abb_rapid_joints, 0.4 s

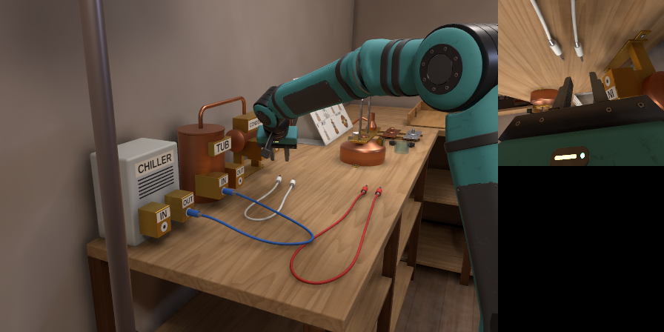R joints 58 16 92 -36 44 59, 446 -774 91, -7 -64 -77, 99 -11 0, 32. Camera 441 475 443, 7 -95 -29, -100 -8 -1
MoveAbsJ [57.5,16.4,92.2,-35.6,44.1,59.0], vmax, fine, tool0;
g_MoveTo 32.3;

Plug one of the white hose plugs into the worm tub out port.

MoveAbsJ [57.9,18.7,94.9,-38.0,38.9,61.3], vmax, fine, tool0;
